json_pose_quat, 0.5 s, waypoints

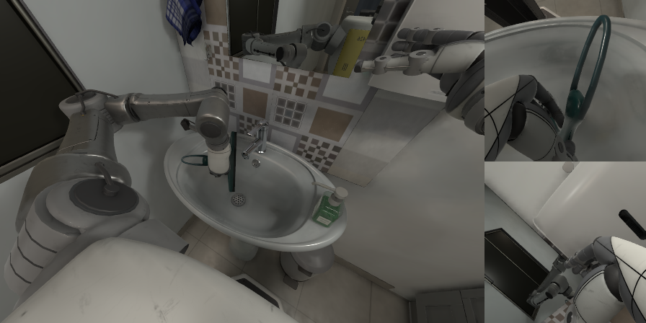R 505 -1 1316, 38 92 -9, 92 -37 9, 104, tips 9 -10 133, 25 112 135, 7 113 135, -11 113 131. L 431 316 943, 62 31 -72, 63 34 70, 10, tips 17 -31 122, 18 -67 123, 7 -48 68, -11 -46 60. Camera 123 42 1389, 58 34 -74, 51 -86 0
{"right": {"position": [0.505, -0.001, 1.316], "rotation": [0.347, -0.595, -0.439, -0.577], "gripper": 0.104, "thumb": [0.009, -0.010, 0.133], "index": [0.025, 0.112, 0.135], "middle": [0.007, 0.113, 0.135], "ring": [-0.011, 0.113, 0.131]}, "left": {"position": [0.431, 0.316, 0.943], "rotation": [0.203, 0.478, 0.793, 0.317], "gripper": 0.010, "thumb": [0.017, -0.031, 0.122], "index": [0.018, -0.067, 0.123], "middle": [0.007, -0.048, 0.068], "ring": [-0.011, -0.046, 0.060]}}

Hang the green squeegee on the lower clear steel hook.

{"right": {"rotation": [0.347, -0.594, -0.439, -0.578]}, "left": {"position": [0.490, 0.379, 1.002], "rotation": [0.162, 0.682, 0.603, 0.381], "gripper": 0.000, "thumb": [0.019, -0.054, 0.114], "index": [0.023, -0.046, 0.112]}}
